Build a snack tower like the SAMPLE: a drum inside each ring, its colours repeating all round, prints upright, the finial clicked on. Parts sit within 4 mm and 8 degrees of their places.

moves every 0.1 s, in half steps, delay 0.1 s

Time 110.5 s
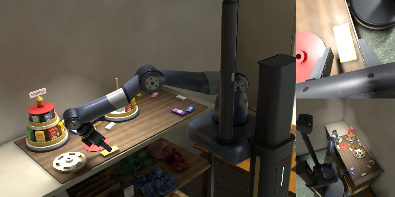C524 R442704589545582536562500422050e493625587

hold
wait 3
R501498502
hold
R503498503
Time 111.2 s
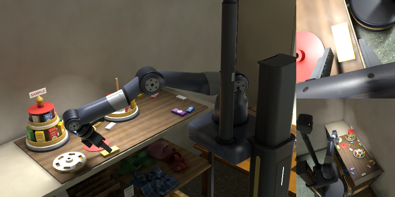C524 R442704589545582536562500422050e493626587

hold
hold
R499508502
R497518503500504500500
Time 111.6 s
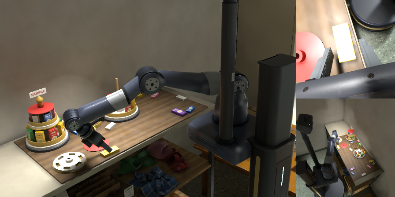C524 R442704589545582536562500422050e493626587

R497524503
R497526503500502500500
R501522502
R501516502
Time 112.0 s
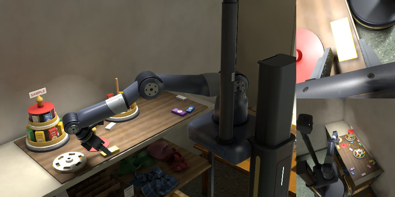C524 R441709590546582535561500420050e492632587

R502506501
hold
hold
hold
